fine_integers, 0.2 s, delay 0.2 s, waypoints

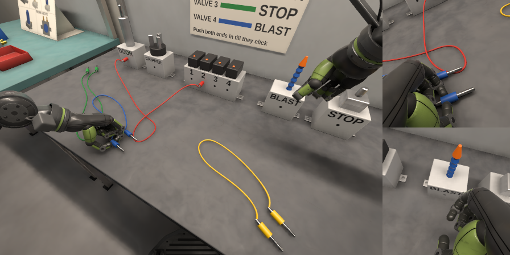R 403 -248 150, -2 47 -88, 70 -62 -35, 13, tips 17 27 106, 17 67 108, 6 43 74, -10 40 66, -21 39 59. L 371 228 -2, -20 -27 -94, -81 59 0, 0, tips 18 -35 105, 18 -58 107, 6 -43 64, -9 -41 57, -21 -41 52. Base. Head 0 49. Camera 99 0 391, 66 0 -76, 0 -100 0
40294,-24769,15028,-24694,-10218,-2315,1288,1676,2711,10640,1737,6692,10753,636,4305,7405,-1012,4002,6571,-2127,3938,5931,37073,22846,-180,12736,-25194,2235,11,1775,-3540,10543,1848,-5752,10698,640,-4348,6395,-944,-4077,5740,-2133,-4058,5192,0,0,0,-3,8559

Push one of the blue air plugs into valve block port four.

40336,-24807,15010,-24691,-10219,-2318,1373,1674,2704,10641,1731,6761,10776,636,4311,7420,-1019,4088,6571,-2093,3943,5936,38072,20846,5820,14485,-23957,1772,0,1991,-5326,9500,2254,-4068,9645,639,-4422,6362,-951,-4107,5711,-2133,-4158,5092,16,-26,6,-177,8434
